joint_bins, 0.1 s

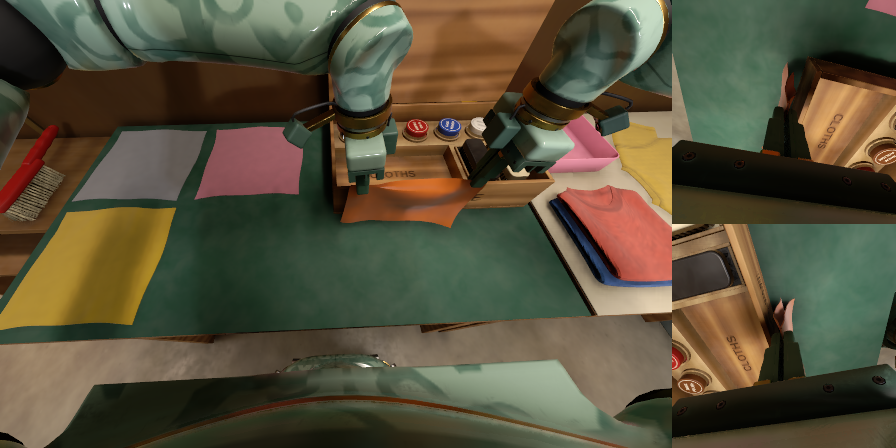R joints 111 65 -88 121 -116 110 -68, 460 -266 896, 0 10 -99, -100 0 0, 2. L joints 121 6 -98 97 -102 90 -28, 456 -60 894, -1 -10 -99, 100 0 -1, 4. Torso joints 184. Base. Head -3 60. Camera 206 -3 1198, 50 -2 -87, -5 -100 0

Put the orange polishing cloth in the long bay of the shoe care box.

128 127 128 126 128 128 127 0 128 128 128 126 128 128 126 12 128 128 128 128 128 128
